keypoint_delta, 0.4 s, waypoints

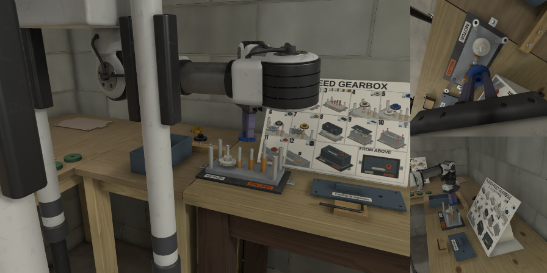R 124 270 875, -1 100 1, -27 -1 96, 19. Base. Camera 399, 0 31 95, 100 1 0

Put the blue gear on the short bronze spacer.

R479515492496500517506501481 B500500500
